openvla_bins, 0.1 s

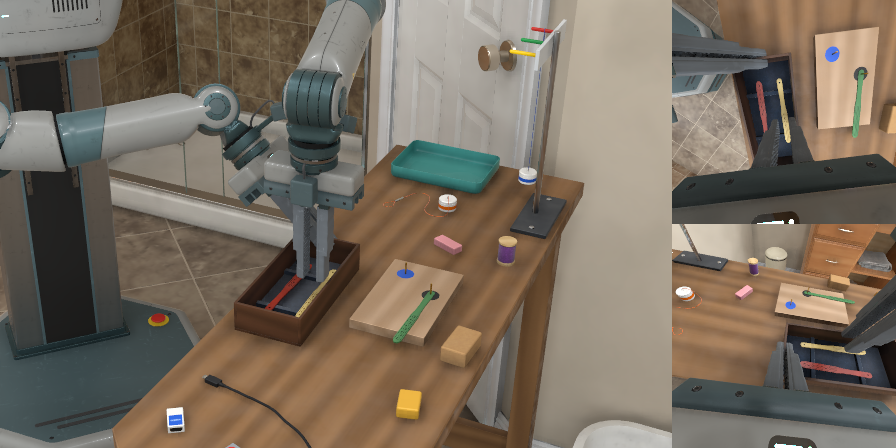R -16 26 1588, 64 76 11, -38 44 -81, 4. L -33 64 1474, -2 87 49, 93 19 -31, 18. Camera 830, 2 -87 -48

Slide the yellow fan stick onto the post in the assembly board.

128 128 128 128 128 128 9 128 134 131 128 128 128 36
